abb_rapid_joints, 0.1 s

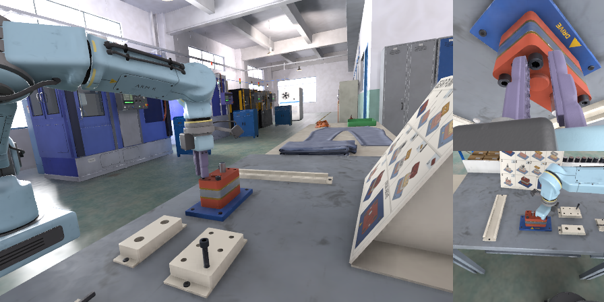R joints -71 -66 -97 97 -96 97 165, 276 -484 96, 0 0 -100, 51 86 0, 17. Torso joints 500. Camera -171 -785 237, 87 46 -18, 45 -89 -8
MoveAbsJ [-71.0,-65.6,-97.0,96.9,-95.8,97.0,165.4], vmax, fine, tool0;
g_MoveTo 16.7;
Set_torso [500.2];

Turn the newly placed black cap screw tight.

MoveAbsJ [-71.1,-65.4,-97.3,96.7,-95.5,96.8,159.7], vmax, fine, tool0;
